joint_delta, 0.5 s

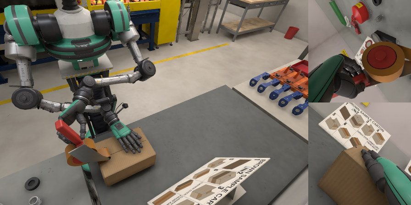R joints 43 18 -89 87 -24 -57 91, 476 77 45, 45 12 -89, 86 23 46, 28, tips 50 106 74, 27 143 96, 4 154 102, -18 145 97, -40 123 85. L joints 47 15 -69 106 -4 -54 -37, 509 -122 283, 97 8 -23, -3 98 20, 16, tips 12 -35 124, 22 -66 125, 4 -67 125, -12 -68 121, -29 -69 109. Torso joints 409. Base. Camera 900 -62 796, -61 37 -70, 46 88 7

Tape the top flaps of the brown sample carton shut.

R497496495480500506502497t500500501i501497504m501496504r501498503l500500500 L488568517548521522500485t514470486i499509497m501510497r500508497l499504500 B500500500
